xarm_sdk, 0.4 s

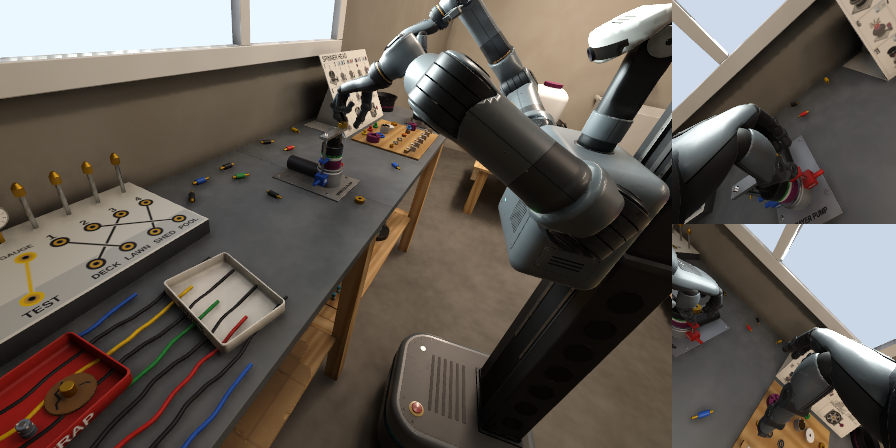R 477 -357 295, 0 0 -100, 100 0 0, 96, tips 17 -13 122, 29 106 123, 6 107 125, -18 107 121. L 571 -142 170, 7 -2 -100, -98 16 -7, 26, tips 17 -25 124, 25 -66 124, 6 -69 125, -13 -41 66. Base. Camera 365 735 442, 18 -80 -57, -94 -30 13
right.set_servo_cartesian([477.3, -357.2, 295.1, 180.0, 0.0, 90.0])
right.set_gripper_position(850)
right.move_thumb(16.8, -12.7, 121.9)
right.move_index(29.1, 106.0, 123.5)
right.move_middle(5.6, 107.0, 124.6)
right.move_ring(-18.0, 106.8, 121.1)
left.set_servo_cartesian([570.6, -142.2, 170.4, -176.1, -0.5, -99.2])
left.set_gripper_position(228)
left.move_thumb(16.9, -25.1, 123.9)
left.move_index(25.2, -65.9, 124.2)
left.move_middle(5.6, -68.8, 124.7)
left.move_ring(-13.2, -40.7, 66.2)
base.move(0.0, 0.0, 0.0)

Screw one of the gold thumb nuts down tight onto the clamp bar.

right.set_servo_cartesian([478.7, -355.8, 294.4, 180.0, 0.0, 90.0])
left.set_servo_cartesian([595.9, -122.6, 171.3, -176.3, -0.3, -83.5])
left.set_gripper_position(233)
left.move_thumb(16.7, -25.6, 123.9)
left.move_index(25.4, -68.3, 124.7)
left.move_middle(5.6, -67.3, 124.4)
left.move_ring(-13.2, -40.6, 65.8)
base.move(-0.1, 0.0, -0.1)
